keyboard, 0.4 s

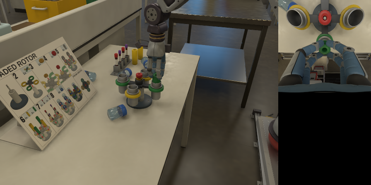R 72 448 875, 2 100 -2, 31 1 95, 4, tips 20 -8 145, 18 11 145, -18 13 146, -18 -12 146. Base. Camera 601, 0 52 85, 100 0 0

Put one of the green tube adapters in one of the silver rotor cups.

> f14 x4
